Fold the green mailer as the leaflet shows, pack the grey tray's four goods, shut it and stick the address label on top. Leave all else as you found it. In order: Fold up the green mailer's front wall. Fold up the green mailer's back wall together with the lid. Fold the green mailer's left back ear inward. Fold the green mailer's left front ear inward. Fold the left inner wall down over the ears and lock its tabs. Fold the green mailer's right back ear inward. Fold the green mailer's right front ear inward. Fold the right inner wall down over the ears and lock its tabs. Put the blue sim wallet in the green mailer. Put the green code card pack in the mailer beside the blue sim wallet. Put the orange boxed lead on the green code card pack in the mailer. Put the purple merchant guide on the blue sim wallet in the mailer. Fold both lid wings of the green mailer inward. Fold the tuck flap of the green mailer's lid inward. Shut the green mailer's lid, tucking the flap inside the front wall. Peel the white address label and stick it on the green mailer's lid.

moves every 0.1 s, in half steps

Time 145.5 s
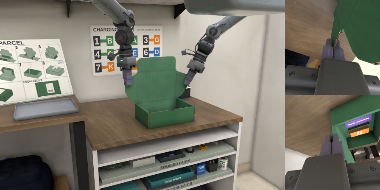C515 R556568563453588494511499401006e645461547 L482561532504600503563500422006e451461470

R500500481500538500500 L515500486499460498500
R497500483500538500500 L514500489500462500500
R497500483500536500500 L515500491500462500500
R494500483500536500500 L518500491499462498500
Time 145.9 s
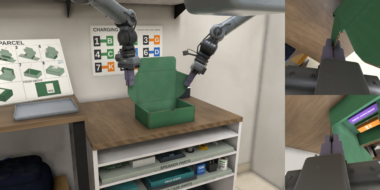C515 R556568560453588507483499402006e649463544 L485561530503600504583500444006e450464468

R494500483499538498500 L518500491499462498500e501502502
R491500482499538498500 L519500493500462500500e505506504
R491500482502536499500 L519500496500464500500e507514503
R490500483502536499500 L520500495500464500500e507514503
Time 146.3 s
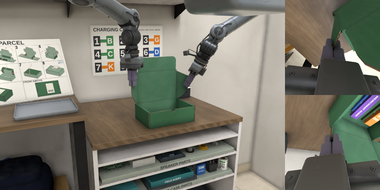C515 R555568557457588519458499409006e648465544 L488561528501600505594500467006e450466468

R488500484500536500500 L519500496500462500500e508512505
R486500485500536500500 L521500499499462498500e508510505
R486500488500536500500 L519500500500464500500e509506507
R485500486500538500500 L519500500500464500500e508492509
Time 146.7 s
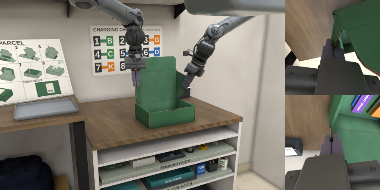C515 R553568553466588532432500427006e643469546 L492561527500600505600500498006e452468468

R485502486500538500500 L520502502502462499500e509488511
R485502486501536502500 L521502499504464500500
R486504485505534504500 L521504497508466502500
R488508484510532505500 L522508494514468503500
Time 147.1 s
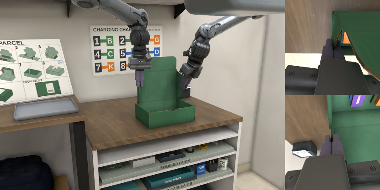C515 R550569550475587543414500449006e633474547 L496561527497600508596501526006e453468470

R488510484514528508500 L521510492516470504500
R491514482519524512500 L519514489520476506500
R493516481523520514500e468532494 L518518484526480508500
R497520479525512515500e454506502 L516522481528486509500e491536477
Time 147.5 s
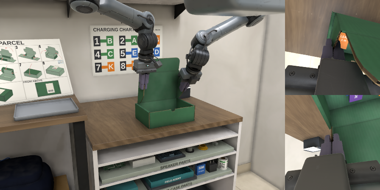C515 R549571547478579557406499466006e625482546 L499563525491598520590500543006e452472467

R498522480528508516500e426486509 L515524479532492511500e492542475
R503524482530504515500 L513528478533498513500e494552466
R505524485532500514500 L511528479532500514500e491562459
R505522490530496510500 L508526481527504514500e492556456
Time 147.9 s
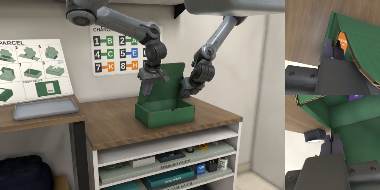C515 R549576543473558577405495470006e606480546 L503569520480587545588495548006e450483460

R503518493523494507500 L505522485522506513500e490534464
R502514496519494505500 L503518489518506510500e489512478
R503512498518494503500 L501516490515506510500e491496493
R503508498 L500510493
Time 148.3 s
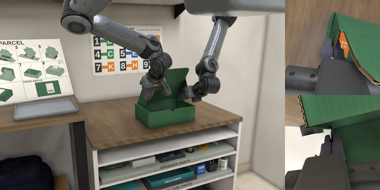C515 R551579542467544584406496466006e593483543 L503573517475577558590496544006e448488455

R500502500 L499504498501502502500
R498500501502500499500
hold
hold
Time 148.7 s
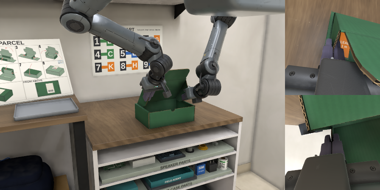C515 R551580542467543584406497465006e593484542 L503574517475577559590497543006e448487456

hold
L500502500500500500512
hold
hold
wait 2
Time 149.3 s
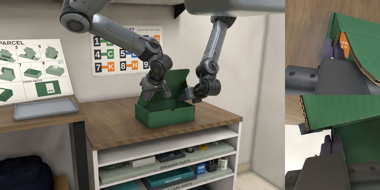C515 R551580542467543584406497465006e593484542 L503574517475577559590497543013e448487456

hold
L500494496500500500522
L508468474e486532453
L510442454498504501500
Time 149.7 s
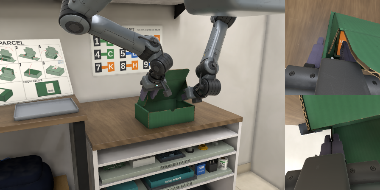C515 R550580542467543584406497465006e593484542 L504571515475577559590497543040e447490451

L499448459499516505500
L486464480500528512500
R499500503500500500500 L477474493499532514500
L475480489498532513500e474380539
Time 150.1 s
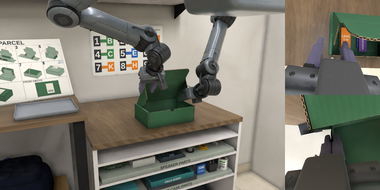C515 R550580542467543584407497465006e592484542 L502562509480576562596504526040e440480449

L476478491497532511500
L476472496497534511500e483402506
L483458503497534511500e476434475
L488442514498532513500e469462456
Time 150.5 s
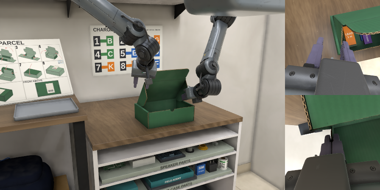C515 R551580542467543584407497465006e592484542 L497555508490575565599513501040e435458451

L494436520498532513500e472478449
L496434524497534511500e477468458
L497434525498534513500e489450478
L500436528498532513500
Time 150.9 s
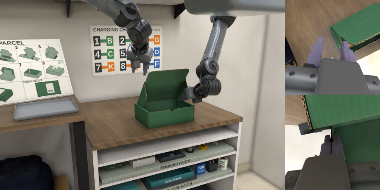C515 R551580542467543584407497465006e592484542 L496541513499575566594522475040e431450442

L514448527497532511500
L527462526497532511500
L547480528498534513500
L560494529500534512500e530482554
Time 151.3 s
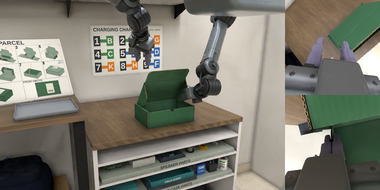C515 R551580542467543584407497465006e592484542 L502532519509577563583530452040e433443446

L567500530500532512500e537488562
L568502527498532513500e541494564
L570504528497532511500e543494560
L568506527497532511500e546494557
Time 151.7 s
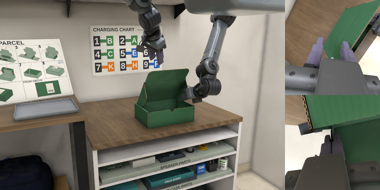C515 R551580542467543584407497465006e592483542 L517532525517579559565536433040e442440460

L564514525498534513500e544500550
L556524523498534513500e540508543
L544540515499530510500e533518536
L533548508498526508500
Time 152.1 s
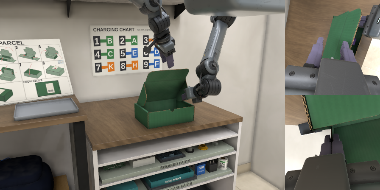C515 R551580542467543584407497465006e592484542 L530538530524581553543540419040e451442470

L523544491491516501500
L515540475482506494511
L509544476479500492500
L505552485478498490523
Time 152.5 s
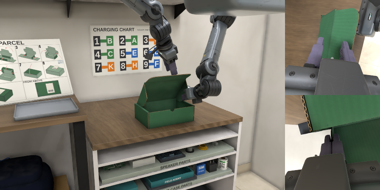C515 R551580542467542585407497465006e592484542 L533547527529586542537531412039e453447472

L499552498483500491500e506528506
L493550509490500495526
L492546514
L494542513
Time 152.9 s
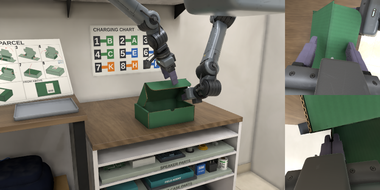C515 R551580542466542584407497465006e592484542 L533557529533588535538521410065e455454474

L490532515505498504497
L488530514511498507492
L487532517514498508500
L486532515514498508489
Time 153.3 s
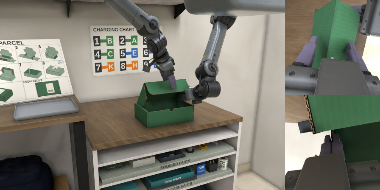C515 R551580543467540585407500464006e592485541 L532560531532587538538525411066e456457474

L496518512512498504500
L495504508
L502484492493498497500
L508466479481500492500e492468498
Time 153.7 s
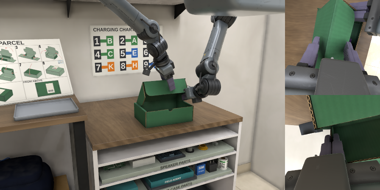C515 R551580542467543584406497465006e593484542 L531562532531586540538528412055e456458474

L505456485485500495500e495464499
L501458495e493470497
L499476498499498498500e496480498
Le497492499
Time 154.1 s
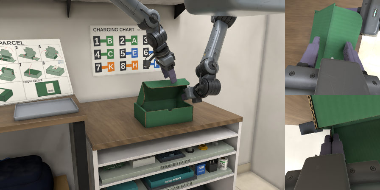C515 R551580542467543584406497465006e593484542 L532554530533588534539521410055e455452474

R499500498 L500498500
hold
L500500500
R499500498501500502514 L498500501
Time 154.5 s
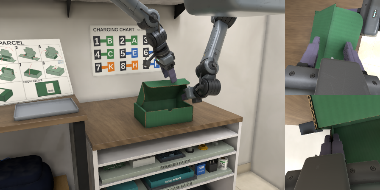C515 R551580542467543584406497465006e593484542 L532554530533588534539521410055e455451474

L490496506500508500500
R503500493498498501500 L483490510501514502500
R514496461491498496500 L486492508
R531492435485500495500e543518502
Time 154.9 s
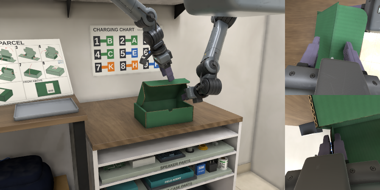C515 R551579539467546583407497465019e595484543 L530552532535588533533521408055e454450473

R561488466488502496500e555506509
R581486519493506497500e555482518
R586490553491516496500e571476520
R578496563485526495500e587474517
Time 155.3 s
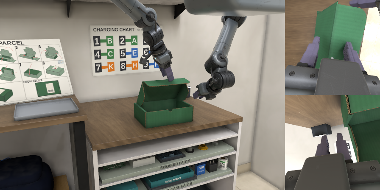C515 R567577539474554580404497471020e608483546 L530553531534588533533521408055e454450473

R568500566484532493500e596474512 L500500500
R555502567484532493480
R530502569477526497500
R506504571471518499500
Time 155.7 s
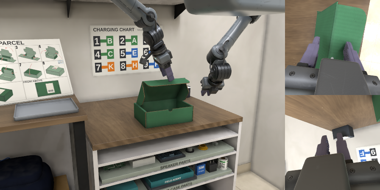C515 R579577553494566575400498493020e626476548 L530553531534588533533521408055e454449473

R475502576469512502500e532458506
R457504572465510505500e540486497
R450506572464508506500
R446506570464508506500
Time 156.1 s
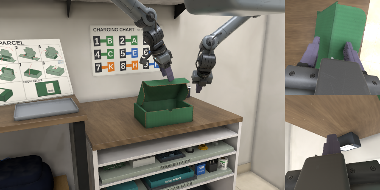C515 R572578570497583556400495503000e632471548 L530552531534588533533521408055e454450473

R439504562464510506500
R436508545464510506500
R428512520464508506500
R424516497465508505500
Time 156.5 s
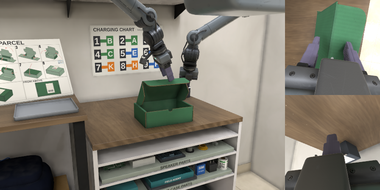C515 R558580581497595532401493511000e621471550 L530552531534588533533521408055e454450473

R416518476465510505500
R412520462464510506500
R409520457464508506500
R410520456465508505500e396520471
